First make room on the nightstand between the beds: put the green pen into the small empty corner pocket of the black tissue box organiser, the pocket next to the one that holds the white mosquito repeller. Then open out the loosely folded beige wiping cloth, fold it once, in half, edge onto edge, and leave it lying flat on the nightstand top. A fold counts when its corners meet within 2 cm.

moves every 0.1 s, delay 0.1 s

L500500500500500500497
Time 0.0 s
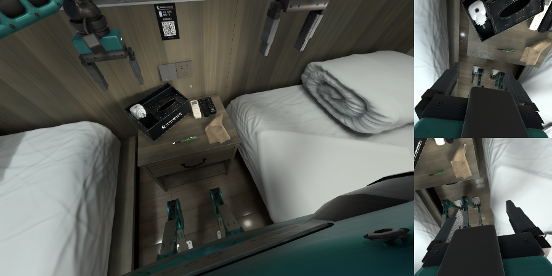C555 R546540347500600500597500526094e601497299 L433563343500600500597500526094e398518279

L502504500500503500500
L504511500500507500490
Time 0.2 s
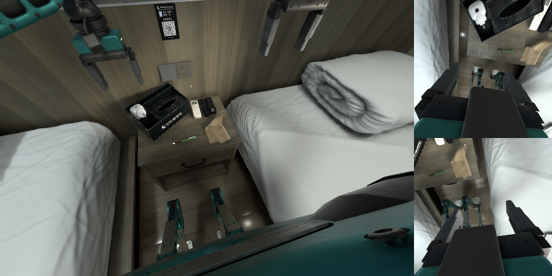C555 R546540347500600500597500526094e601497299 L433563343500600500597500526094e398518279

L509521501500513499500
L513531502501519499482
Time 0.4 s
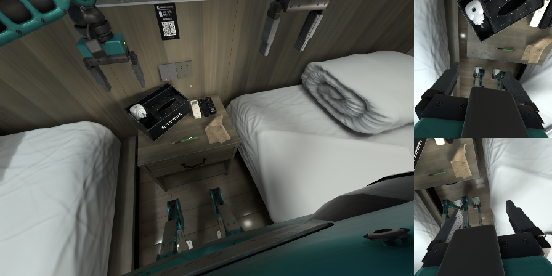C555 R546540347500600500597500526094e601497299 L434566343500600500598500519089e398519279

L517539502501524499500
L518542502501526499492
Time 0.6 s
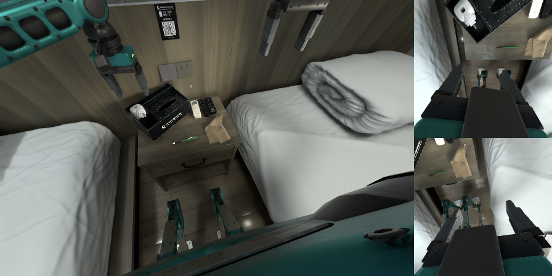C555 R546540347500600500597500526094e601497299 L437574344501600501600499503076e399523280

L518543501501527498500
L518542501501527498492e509518503
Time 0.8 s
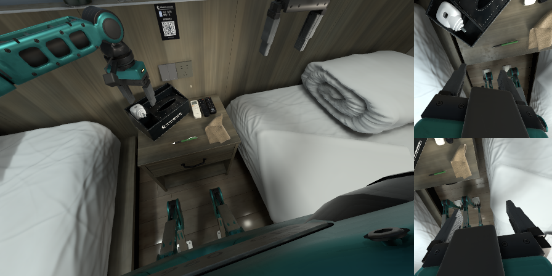C555 R546540347500600500597500526094e601497299 L442583344502600501598498482068e401528281

L518542501501527499500e511517503
L518543500502527499492e512520503
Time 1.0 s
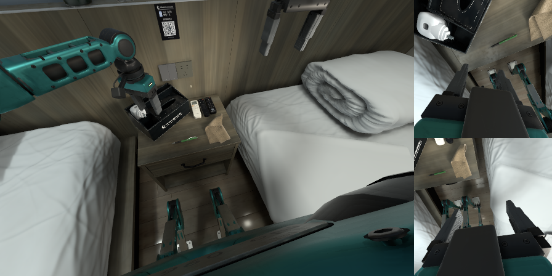C555 R546540347500600500597500526094e601497299 L446592344504600501593497462060e403532282

L517543500502527499500e512522501
L517543500502527499492e514520502
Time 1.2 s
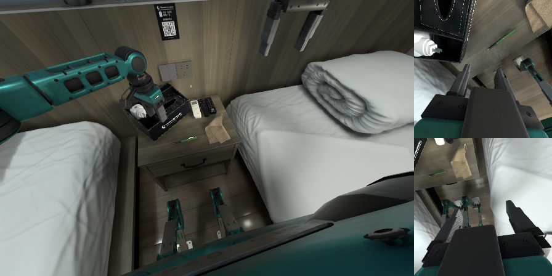C555 R546540347500600500597500526094e601497299 L449602344505600501583497444052e406536283

L518542499502527499500
L517542499502527499492
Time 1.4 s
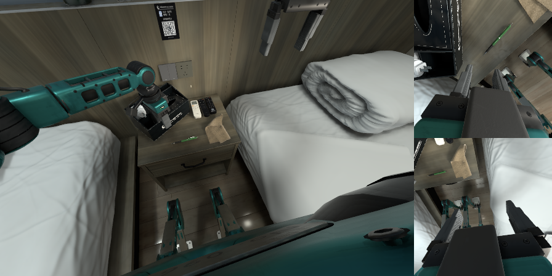C555 R546540347500600500597500526094e601497299 L453611344505600501570497428044e409541283

L516541499503526499500
L515540499503525499500
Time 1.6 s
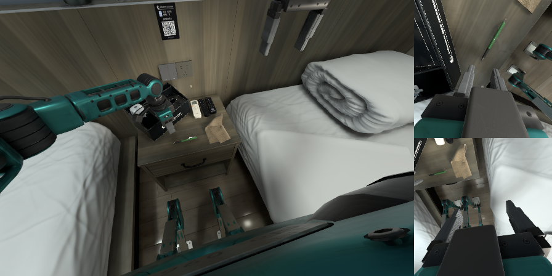C555 R546540347500600500597500526094e601497299 L457621344507600501554498416036e413545284

L512532499502521499500
L509522499502515499500
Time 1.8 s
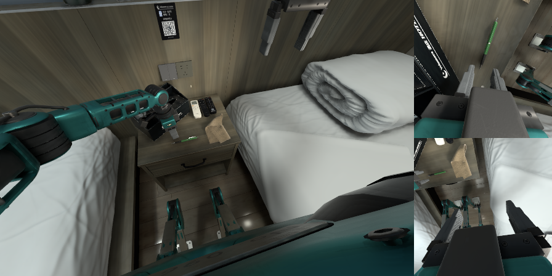C555 R546540347500600500597500526094e601497299 L460629344508600502537499407036e418550284

L505512500501508500500
L502505500500503500497
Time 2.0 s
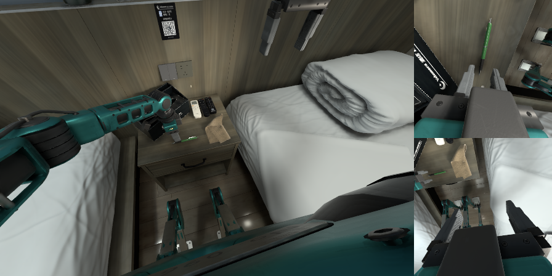C555 R546540347500600500597500526094e601497299 L462633343508600502528500404036e420553283

hold
hold
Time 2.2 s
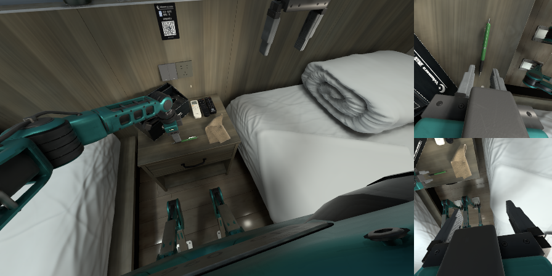C555 R546540347500600500597500526094e601497299 L462634344508600502527500404033e422553283

hold
hold
L499510500
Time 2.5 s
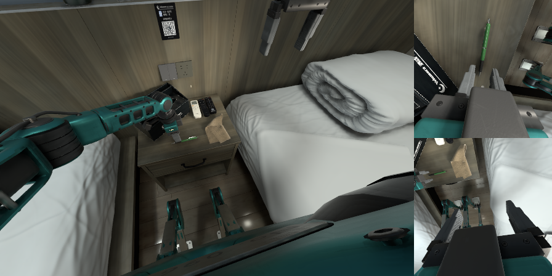C555 R546540347500600500597500526094e601497299 L462634344508600502527500404033e421553283

L499521500500499500500
L499524500
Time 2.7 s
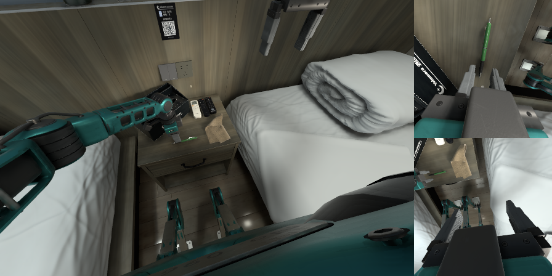C555 R546540347500600500597500526094e601497299 L462637344508600502527500404033e422554283

L499521501501500500490
L500517501501500500500
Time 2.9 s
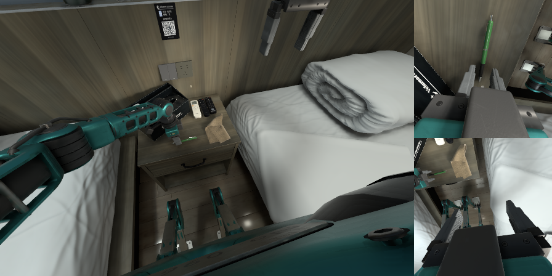C555 R546540347500600500597500526094e601497299 L462642344509600502528500404033e425557283

L500511500
L500505500
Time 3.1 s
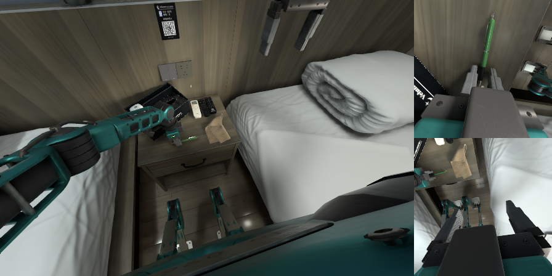C555 R546540347500600500597500526094e601497299 L462645344509600503528500404023e428559282

hold
hold
hold
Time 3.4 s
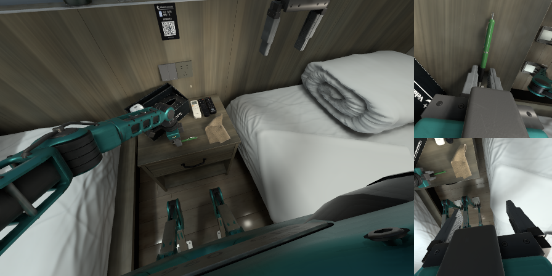C555 R546540347500600500597500526094e601497299 L462646344509600503528500404023e429559282

hold
L499502500500500500477
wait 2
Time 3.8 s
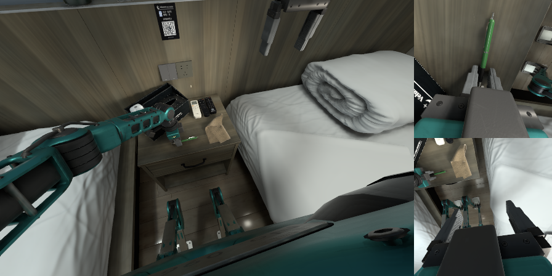C555 R546540347500600500597500526094e601497299 L462646344509600503528500404022e429559282

hold
hold
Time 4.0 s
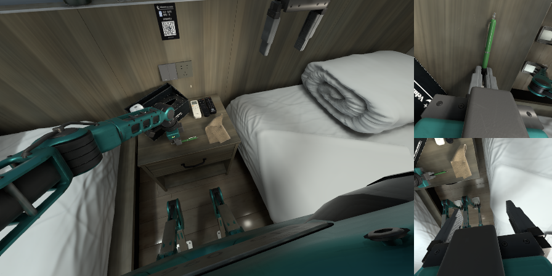C555 R546540347500600500597500526094e601497299 L462646344509600503528500404009e429559282

hold
L499497500501501502500
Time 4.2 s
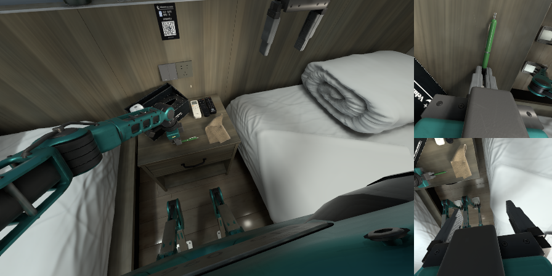C555 R546540347500600500597500526094e601497299 L462646344509600503528500404008e429559282

L499490500503503504500e490490503
R498504500500502500497 L498477501505505508500
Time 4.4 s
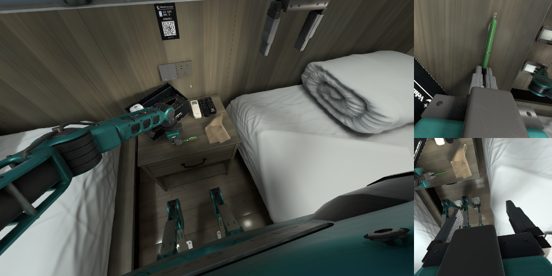C555 R546540347500600500597500526094e601497299 L462645344507600503527501404008e428559282

R495513499500505501500 L496465501508508513500
R491527498500510502488 L493461502510511517500
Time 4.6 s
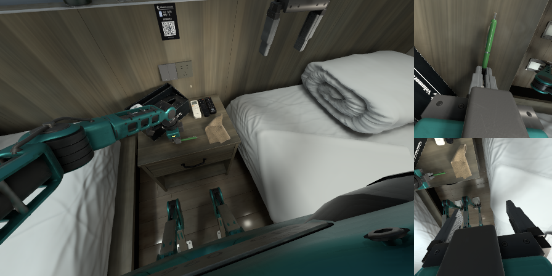C555 R546541347500600500597500525094e601498299 L461641344502600507523506403008e425556283

R486541497500516503500 L491462502511513520500
R482551497499521504491 L490464503511513522500
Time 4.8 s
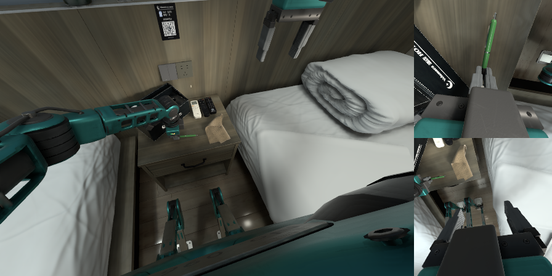C555 R544546346499600500598501518082e601499299 L460632344490598515514517402008e420550285

R480556497499523504500e496513508 L488466505510513523500
R480557497498523504490e493513510 L487468505509512524500e507475509
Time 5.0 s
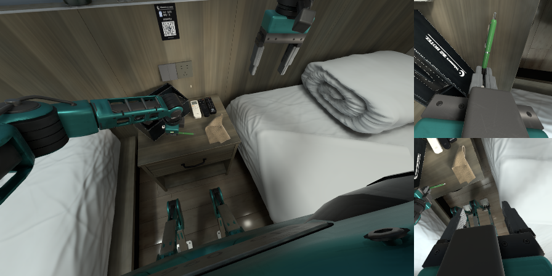C555 R540557346496600500600504502073e601503301 L457624345477594525500526404008e419544286

R479557497498523504500e491515512 L486469505508511525500
R479558496498523504490e489517513 L485470506507511526500
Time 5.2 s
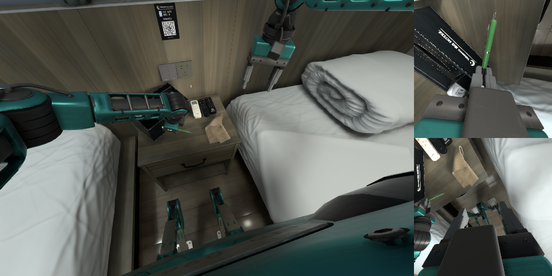C555 R536570345493600499599507485064e599505303 L455617346463586535486532406008e420539288

R479558496498524505500e488519513 L482473508506510526500
R479557497498524505490 L480476509505509527500
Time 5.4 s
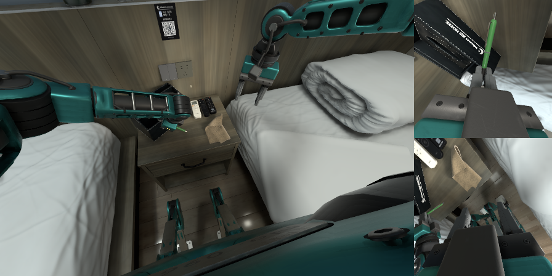C555 R531582344490600499594509468055e597509306 L451610347451575543472533410008e423534290

R480557498497523504500 L479477509505508527500
R480558498496523504490 L477478509505507527500
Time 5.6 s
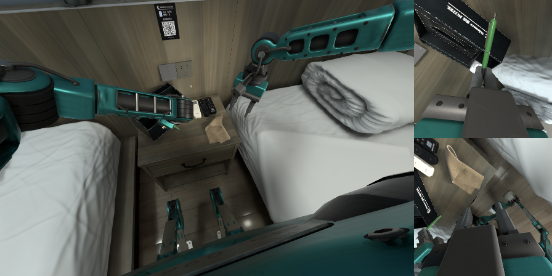C555 R527595343487599499586511451046e593514309 L447605349440562550459529414008e426532291

R479558497496523504500 L476480510504506528500
R480556498497523504491e476528512 L475484511503505528500e507508500
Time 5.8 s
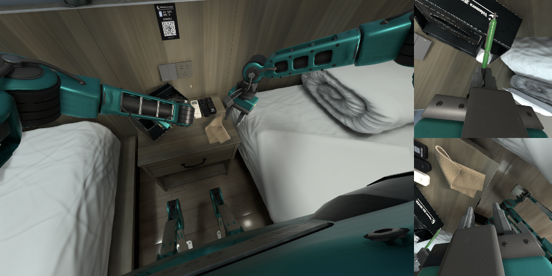C555 R522608343484599499576512436036e589520313 L442600351432547556449523417008e428530292

R481554498497522504500e476528509 L476489511503504526500e502518498
R484545499497518503497 L478494508502502522500e498521496
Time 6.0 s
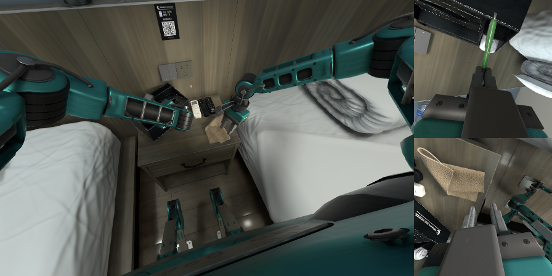C555 R518620342481598499564512424027e583526315 L437596354425530559442514420008e430531292

R489532499497513502500 L485496506501501516500e498518496
R493517500499507502500 L491498504501500509500e498512497
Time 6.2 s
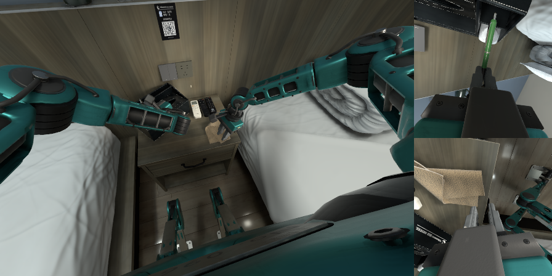C555 R514631341478598499552511415024e579532317 L432594356423516561439504421008e430536291

R497507500500503501500
hold
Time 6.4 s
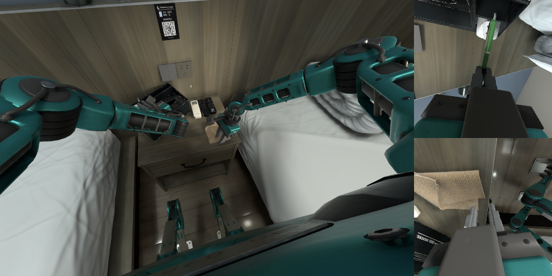C555 R512635341477597499546510412024e577535317 L430594357422509561438500421008e429539290

hold
R501511502 L500519500e501522494
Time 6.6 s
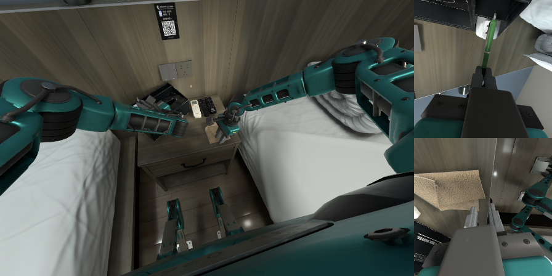C555 R512635341477597499546510412024e577535317 L429594357421509561438500421008e429539290

R502522503 L500538500e505542487
R501522502 L500546499e511547484
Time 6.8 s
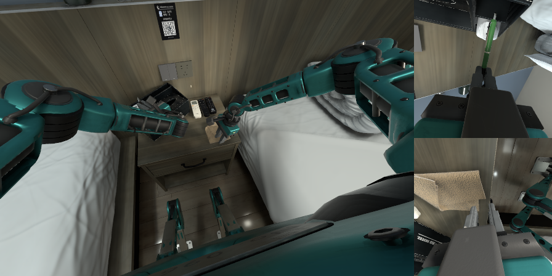C555 R512637342477597499546510412024e576537317 L429597357421509561439500421008e429543290

R500514501500500500492 L501543499e516541484
R500507500 L500536499500501500500e517533485
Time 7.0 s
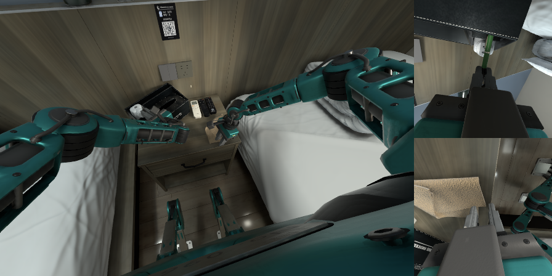C555 R513643342477597499546510412024e574540317 L429607357421509561439500421008e432553286

R500502500500500500485 L500526500500501500514e514524487
L500514500
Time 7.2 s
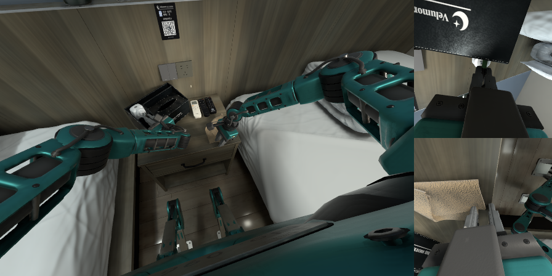C555 R513644342477597499546510412024e573541317 L429615357421509561438500421008e436561282

hold
L500501500
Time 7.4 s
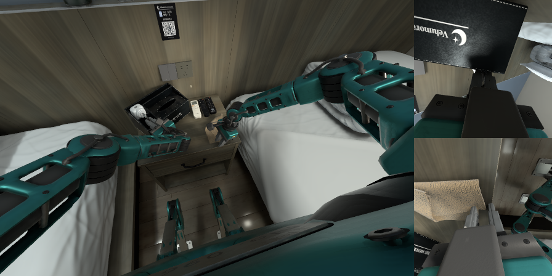C555 R513644342477597499546510412019e573541317 L429618357422509561438500421012e438564281

R501500500500500500495
L500500500
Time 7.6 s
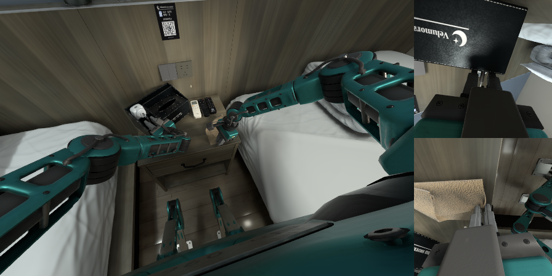C555 R512644342477597499546510412009e573541317 L429618357422509562438500421022e438564281

hold
hold
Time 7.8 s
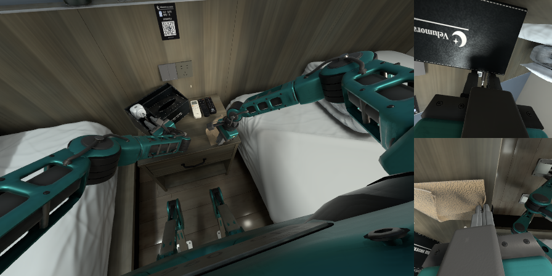C555 R513644342477597499546510412004e574541317 L429618357422509562438500421022e438564281

hold
hold
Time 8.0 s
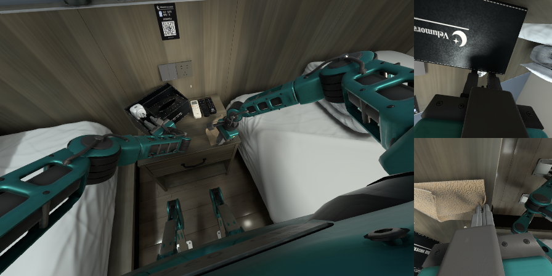C555 R513644342477597499546510412004e574541317 L429618357422509562438500421022e438564281

hold
hold
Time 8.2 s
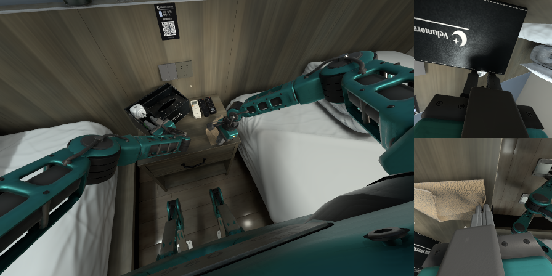C555 R513644342477597499546510412004e574541317 L429618357422509562438500421022e438564281

hold
hold
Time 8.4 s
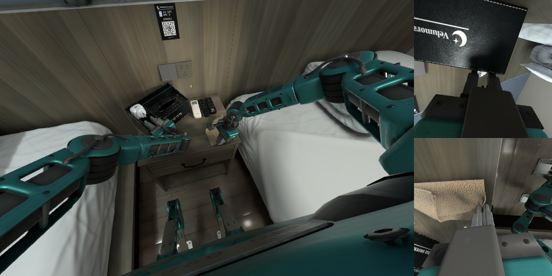C555 R513644342477597499546510412004e574541317 L429618357422509562438500421022e438564281

hold
hold
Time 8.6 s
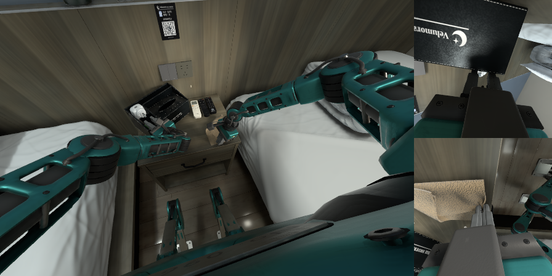C555 R513644342477597499546510412004e574541317 L429618357422509562438500421022e438564281

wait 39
R500500500
hold
hold
R505493502498500507500 L506497496
R510486505496500514500 L513494491500500499500
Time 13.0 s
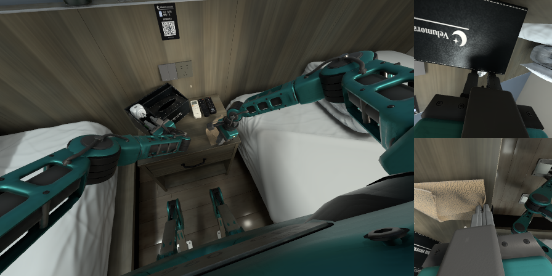C555 R513644342477597499546510412004e574541317 L429618357422509562438500421022e438564281

R513483507496500517500 L522492487500500495500
R512483507496499516500 L529494486500501489500
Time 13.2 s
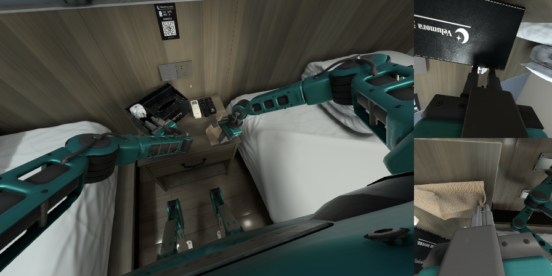C555 R515641343467594496545512411004e580542314 L432617355422509562438501422022e437563281

R508489505497499510500 L534499489499501481500
L535503492499501476500
